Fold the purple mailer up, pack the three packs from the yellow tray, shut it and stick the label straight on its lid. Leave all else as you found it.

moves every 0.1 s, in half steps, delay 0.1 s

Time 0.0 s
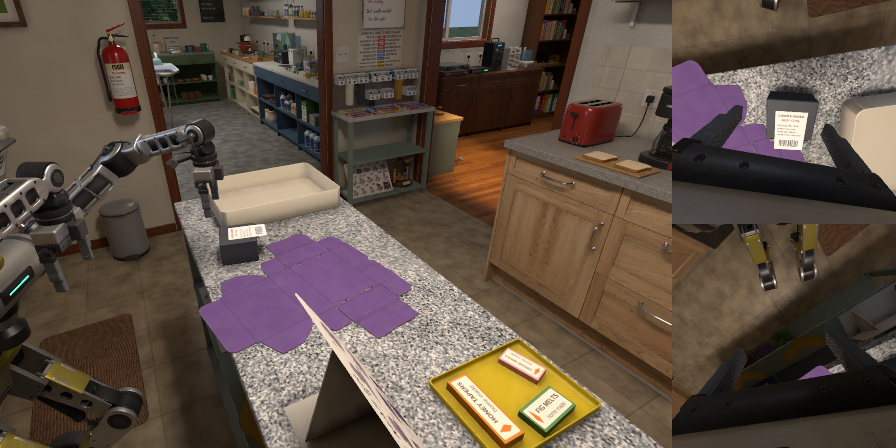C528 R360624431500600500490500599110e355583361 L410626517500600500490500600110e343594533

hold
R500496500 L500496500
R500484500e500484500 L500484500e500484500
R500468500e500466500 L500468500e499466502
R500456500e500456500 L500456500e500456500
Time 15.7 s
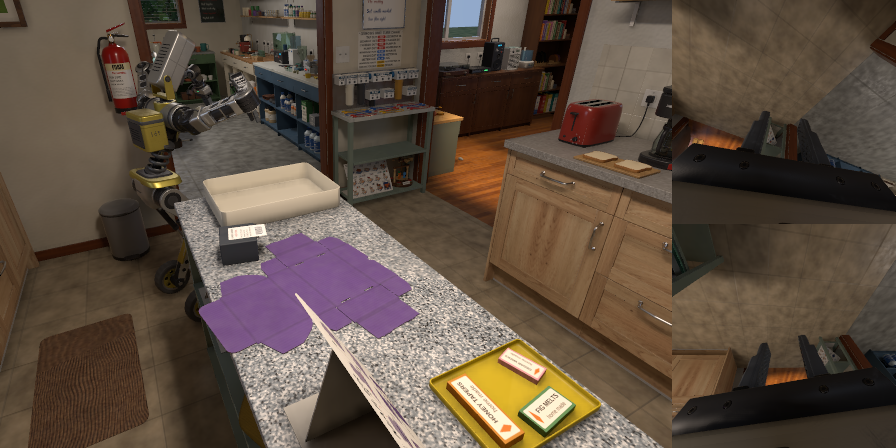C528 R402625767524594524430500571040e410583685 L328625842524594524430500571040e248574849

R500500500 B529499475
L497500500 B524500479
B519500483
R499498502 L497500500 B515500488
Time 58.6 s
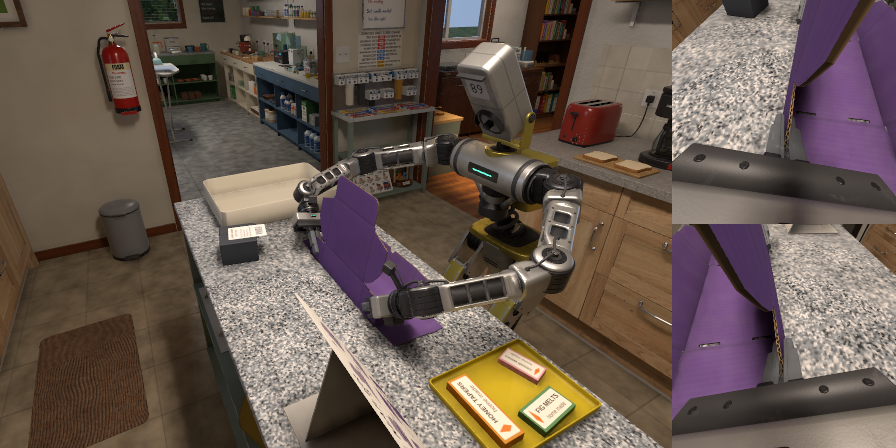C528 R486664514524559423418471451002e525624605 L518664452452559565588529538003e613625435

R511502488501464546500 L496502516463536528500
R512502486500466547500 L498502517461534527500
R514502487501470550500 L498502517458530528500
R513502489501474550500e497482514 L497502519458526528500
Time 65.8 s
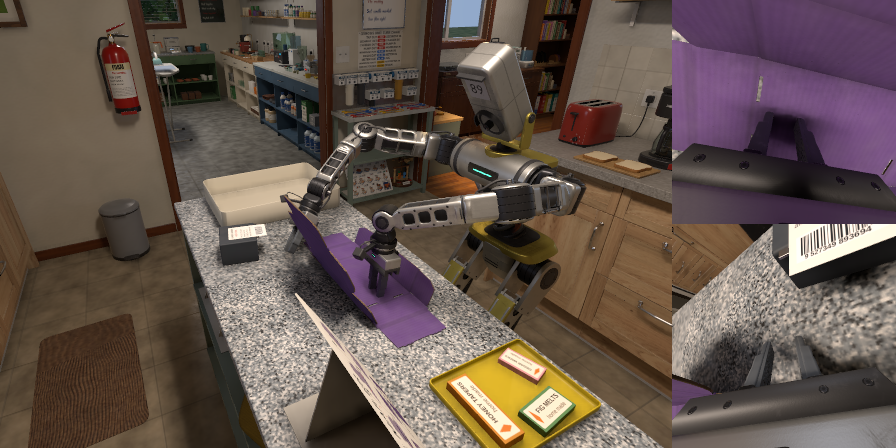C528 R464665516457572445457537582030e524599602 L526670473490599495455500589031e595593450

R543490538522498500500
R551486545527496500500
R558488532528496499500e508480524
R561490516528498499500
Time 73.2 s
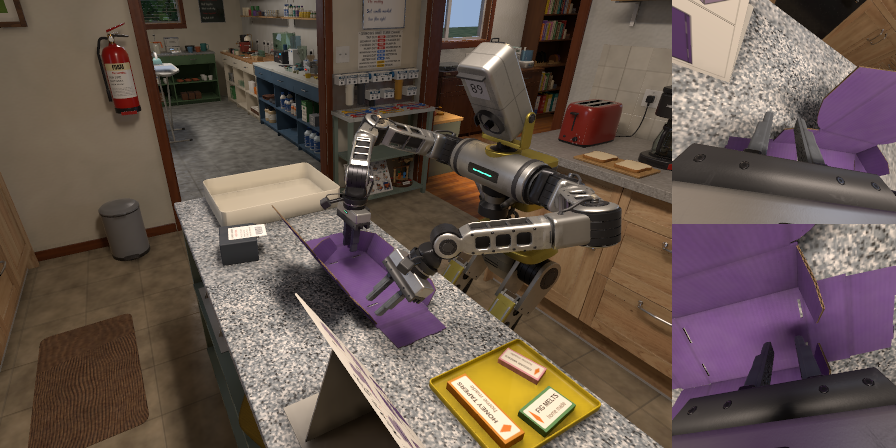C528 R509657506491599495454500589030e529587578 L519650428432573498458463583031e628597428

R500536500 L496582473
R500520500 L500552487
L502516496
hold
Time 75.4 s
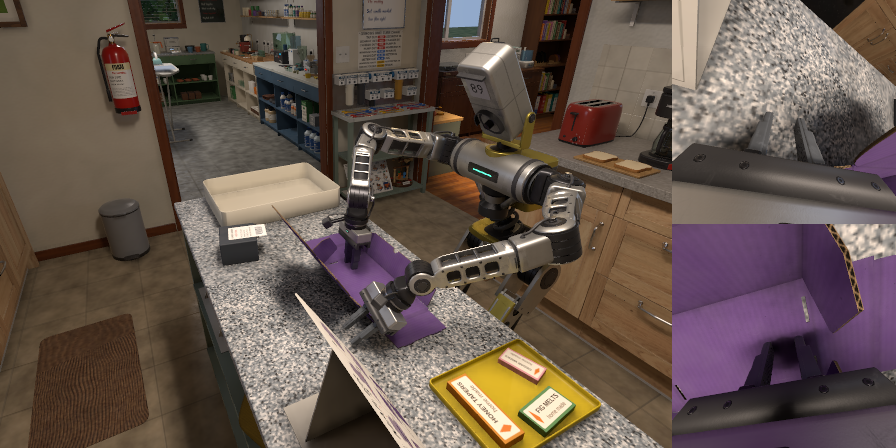C528 R510670506490599495456500590030e527594577 L507667432432573498459464584031e614604433

L564480515484504478500e528442494
L557480530486502479500e522456498
L547482540484502478500e509462505
L539486550484502478500e495458513
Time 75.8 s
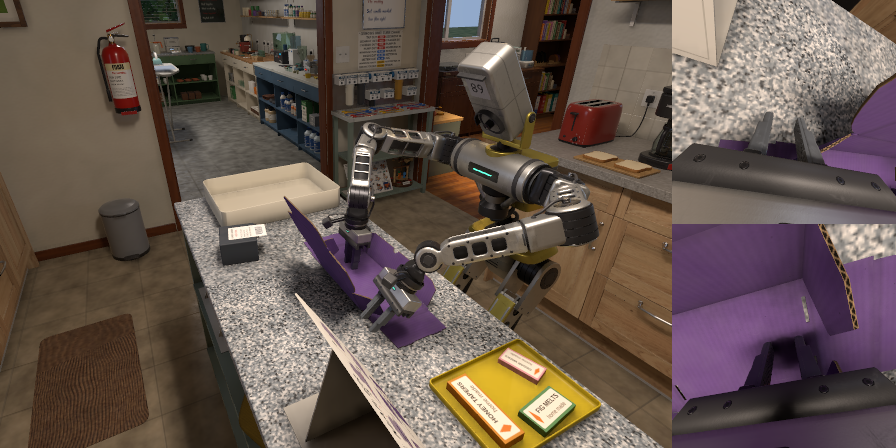C528 R510670506490599495456500590030e527594577 L520662437444582490457481588030e619593432

L530490559486502479500
L520496562489502478500
L504502565494500481500
L491506565498500483500
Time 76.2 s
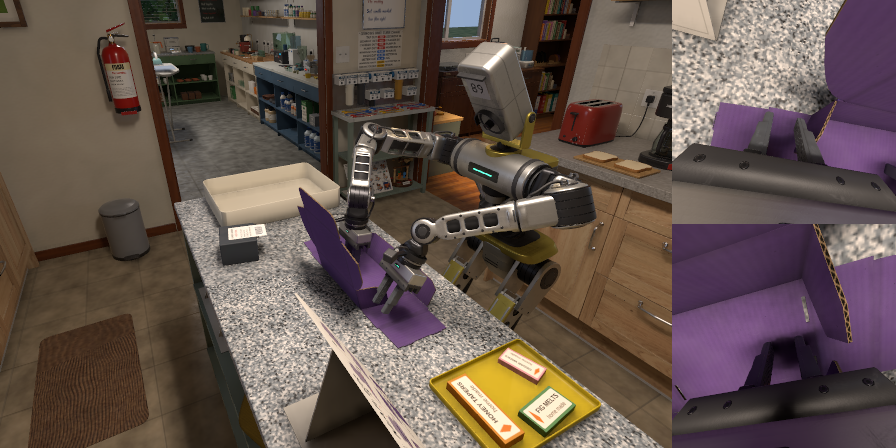C528 R510670506490599495456500590030e527594577 L526660449457588482456497590030e612587438

L476512560499500488500
L462518552501500494500
L450524539
L451526524503502499500
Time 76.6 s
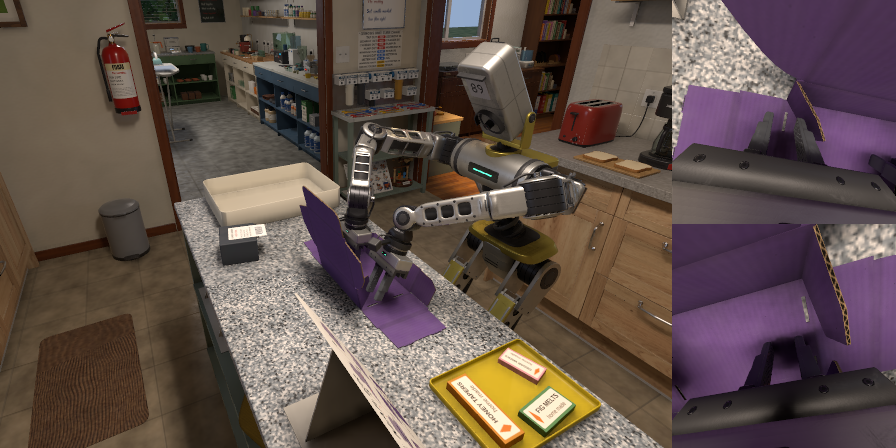C528 R510670506490599495456500590030e527594577 L520663462463591481456501590030e601589446

L481514506
L515494492
L522452493e525464491
L512416502
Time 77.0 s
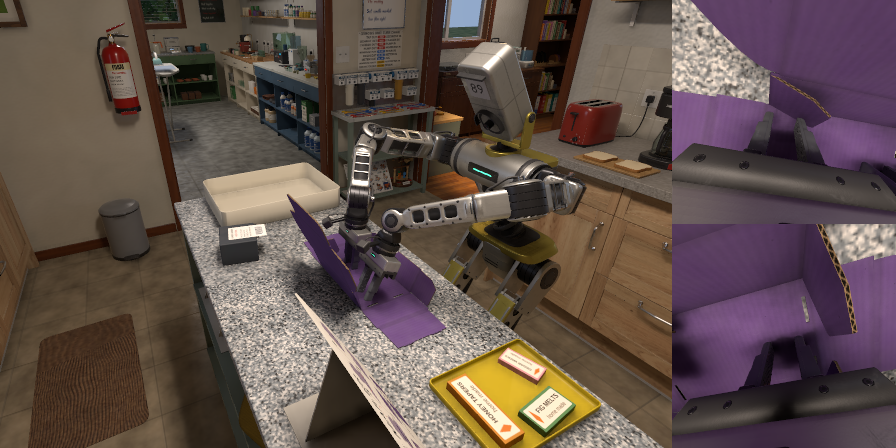C528 R510670506490599495456500590030e527594577 L519663463463591482457500590031e601587446

L516404508501500498500
L531414505
L562448503503500495500
L590484500505500491500
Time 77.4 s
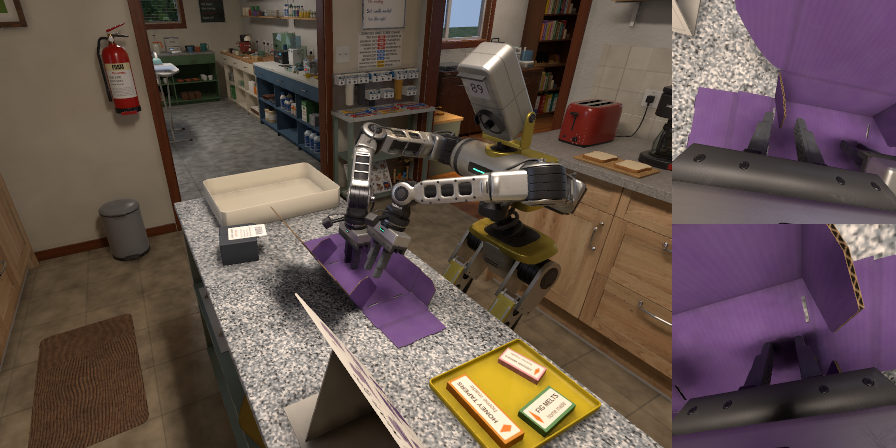C528 R510670506490599495456500590030e527594577 L524644464464592483457500590031e610578443

L603502497505500491500
L606506496503498490500e573490468
L605506498504498488500e574492471
L605506498506500489500e577502473
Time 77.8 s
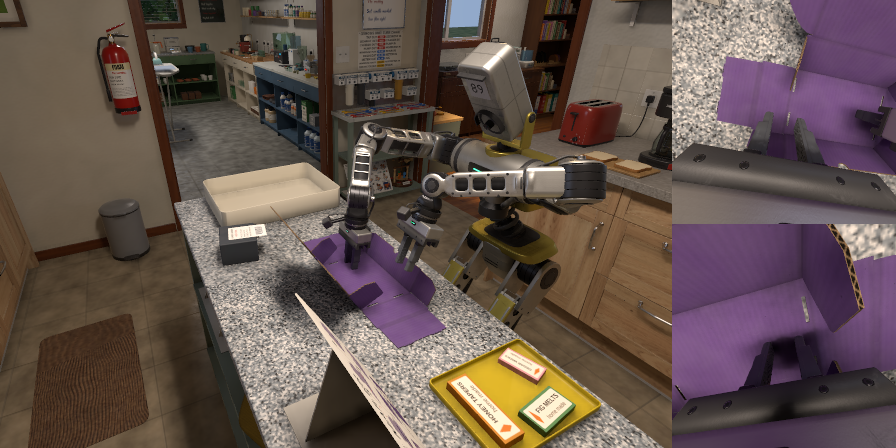C528 R510670506490599495456500590030e527594577 L547643464470594485456500590031e626576436

L605508498506500489500
L597518496505500491500
L561552496504500493500
L522584493
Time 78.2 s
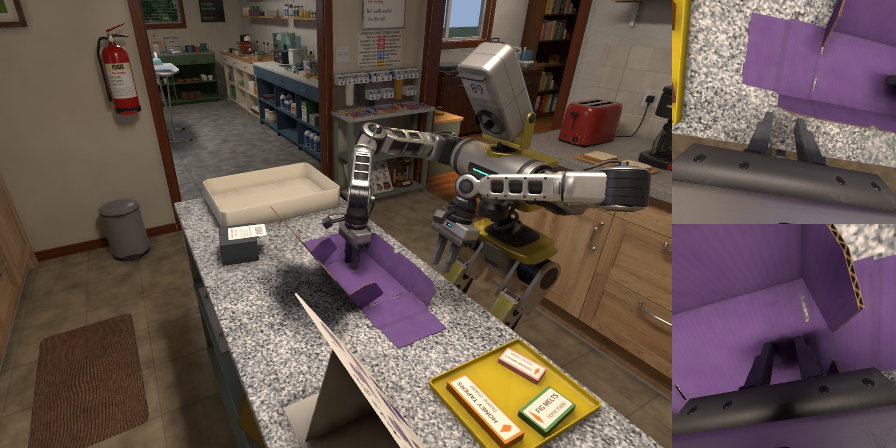C528 R510670506490599495456500590030e527594577 L569646464475596488456499590031e641581430

L484590487e468542488
L459574479e455536495
L441540467502500496500e453520503
L432508462503500495500
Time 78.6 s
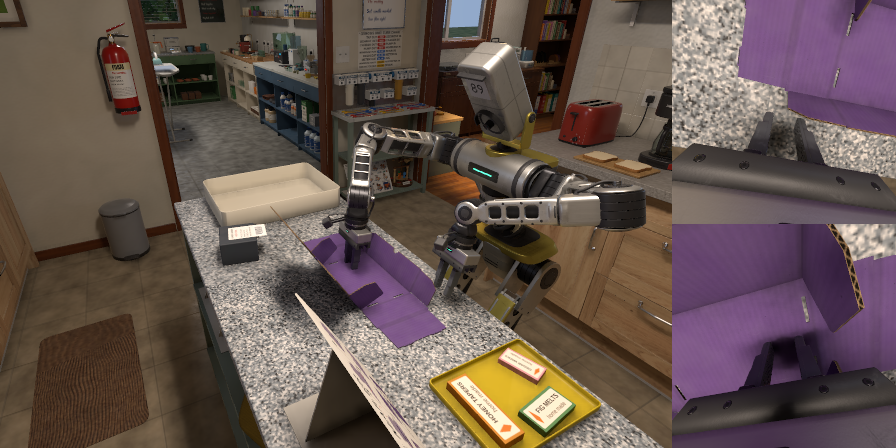C528 R510670506490599495456500590030e527594577 L564663461477597489456500590030e633587429

L426502473504500493500
L424500494504500493500
L430504518502500492500
L438506537504500493500
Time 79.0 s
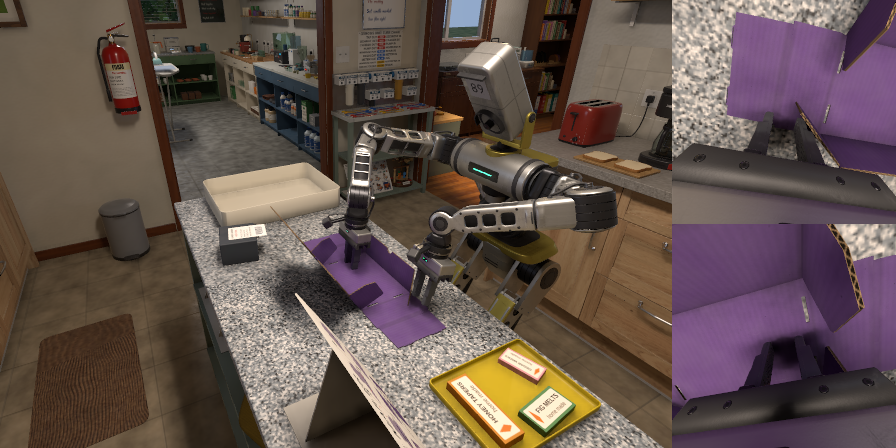C528 R510670506490599495456500590030e527594577 L548663457482598492456500590030e618588434

L451508556505500491500
L468510565505500491500
L493514571504500493500
L509516565e472494524
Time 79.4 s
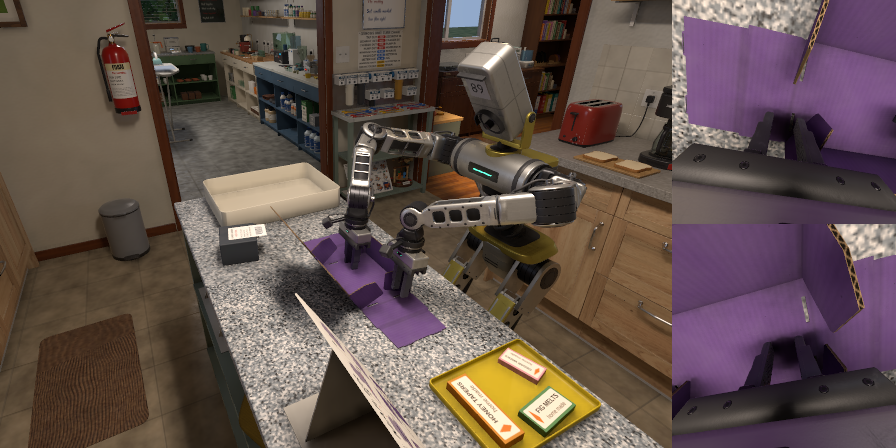C528 R510670506490599495456500590030e527594577 L540665470489599495457500590030e606589441

L499508533501500498500
L481492501
L480456492
L488422494
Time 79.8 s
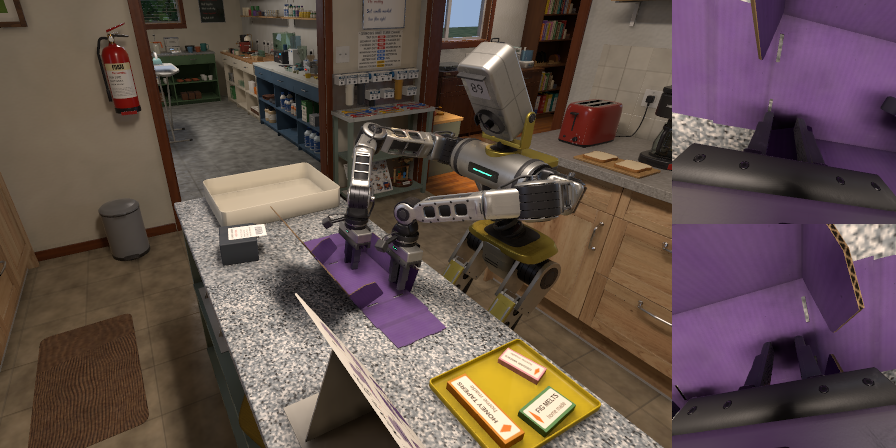C528 R510670506490599495456500590030e527594577 L539664475491599495456500590030e603588444

L493406496
L493414496
L495448497
L496484498
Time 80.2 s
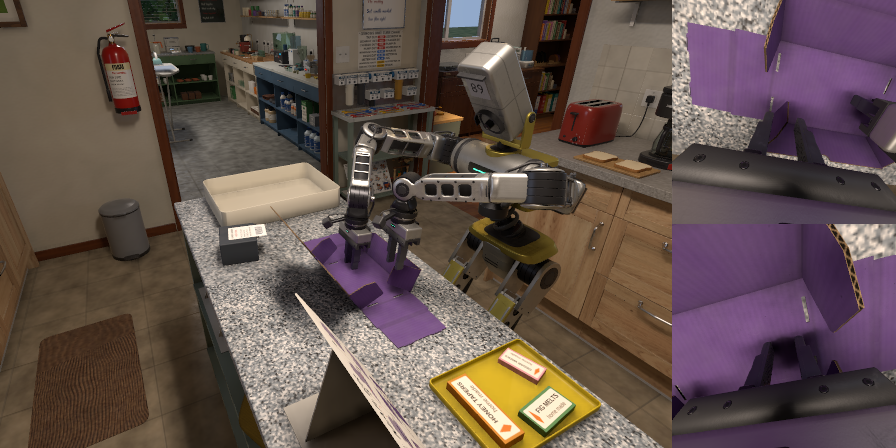C528 R510670506490599495456500590030e527594577 L537647475490599496456500590031e606582444

hold
hold
hold
hold
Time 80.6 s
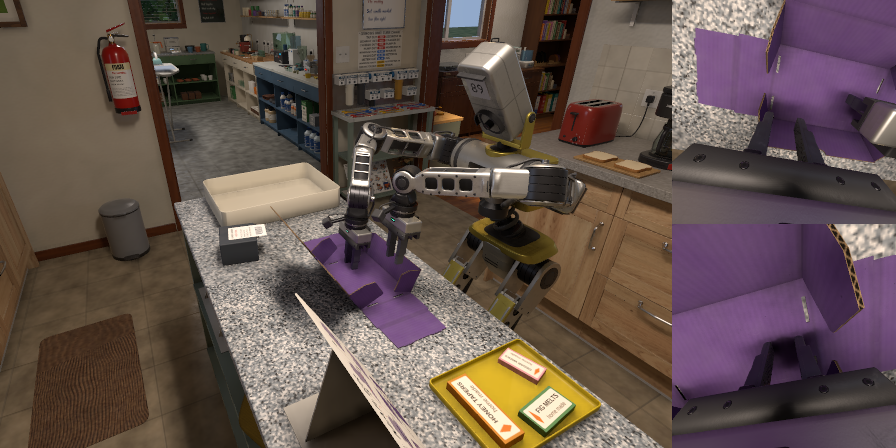C528 R510670506490599495456500590030e527594577 L537645475490599495457500590031e606581445

L499504497
L497504496
hold
hold
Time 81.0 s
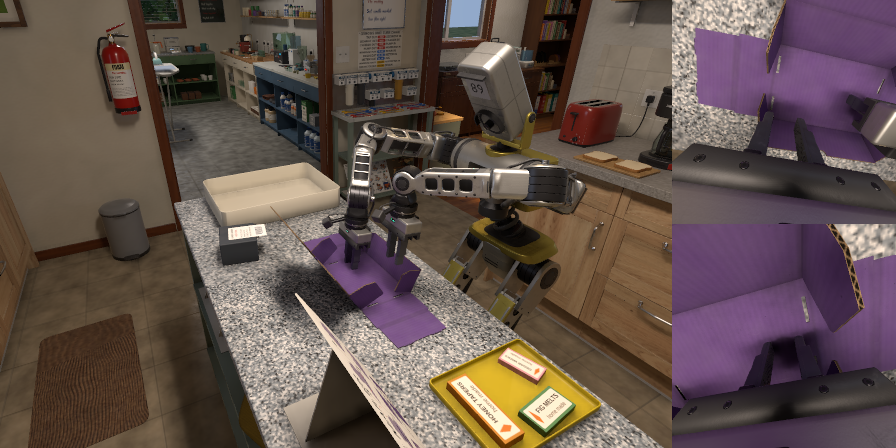C528 R510670506490599495456500590030e527594577 L537645474490599495457500590031e606581445

hold
R503476499500500500540 L503500472500500500540
R503432499500500500540 L506498445502500501540
R501398498500500500540 L509496435503500504540
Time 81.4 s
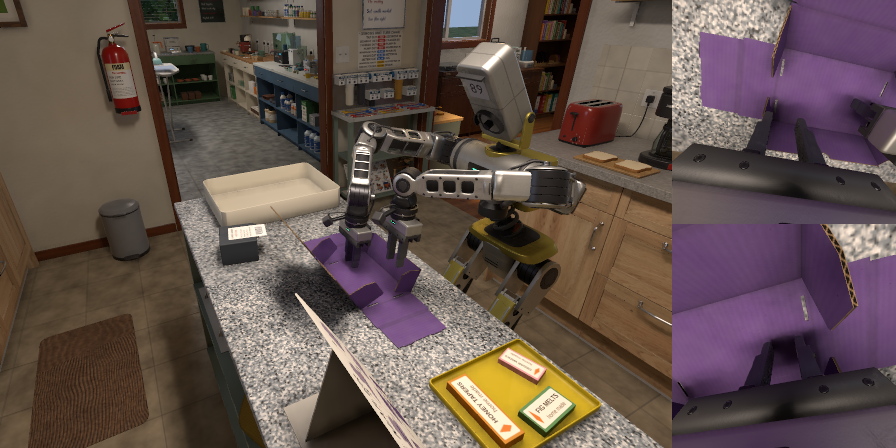C528 R510663506490599495456500590060e528590578 L537645468490599496456499590064e609582442

R497400505500500500515 L510498438501500503512e533504476
R482420529498500499500 L508502437501500503500e531504480
R470444554498500499500 L508504437
R459470574496500500500 L508514441501500503500
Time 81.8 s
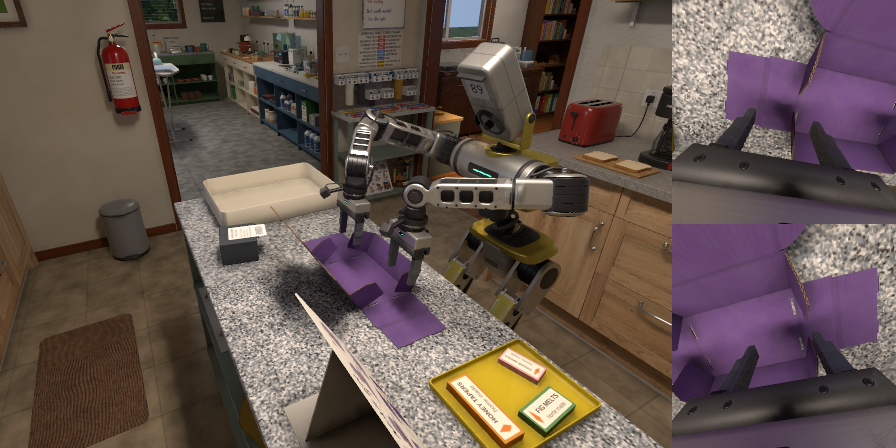C528 R507645513491599495456501590075e529583585 L540645455488599497457497590076e615584437

R453492581e494496580 L508528446
R452518583497500501500e494508576 L507538447
R457538579497500501500e495518570 L505542451501498503500
R459556574497500501500 L506544454
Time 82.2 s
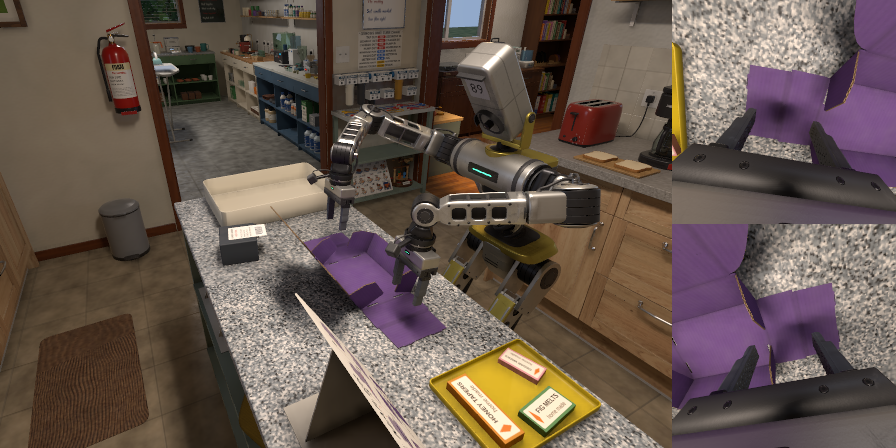C528 R497648530490599491456503590075e528585602 L541652443486599498456496590076e619588433

R464560565497500501500 L506542454501500503500
R470554552498502499500 L504534462
R478542538498500499500 L504526471
R489522521 L503514486
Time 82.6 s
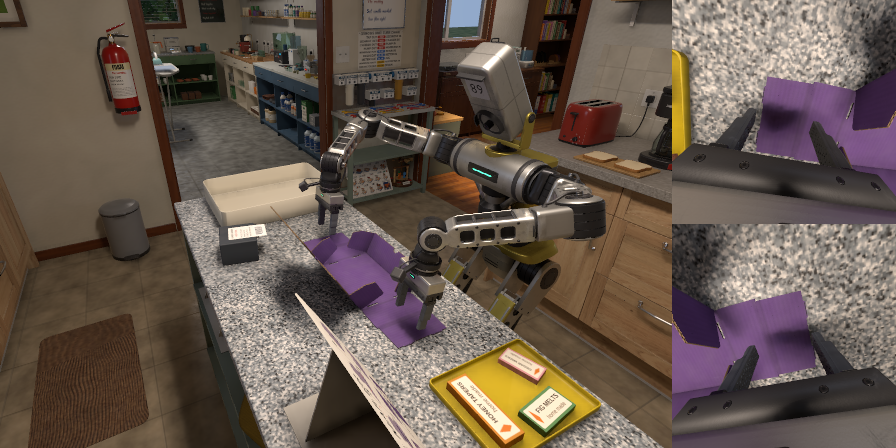C528 R490660542490599489456505590075e527591611 L542660435485599498456495590076e621593431

R496506507
L500500500
hold
R500502500 L500502500
R496516498 L501516503
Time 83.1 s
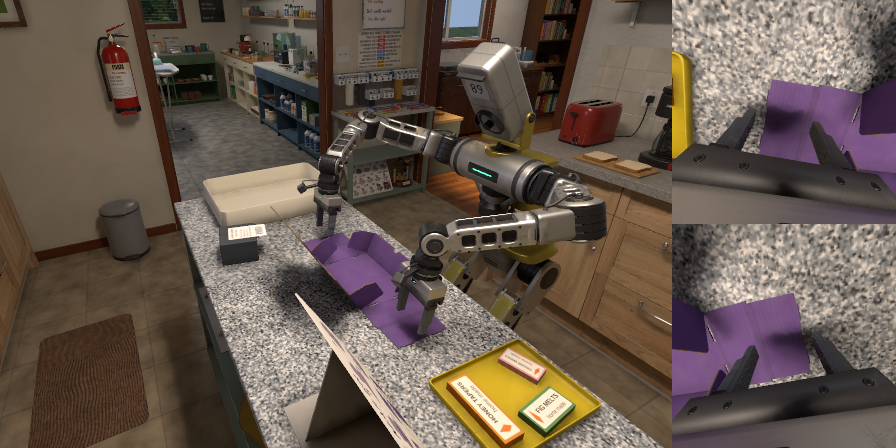C528 R490660543490599489456505590075e527592612 L542660434485599498456495590076e621593431

R493530496500498500500 L501530503500498500500
R490538493 L501538503500496500500
R490536493499498502500 L501536503502496501500
R494530495499498502500 L501530503
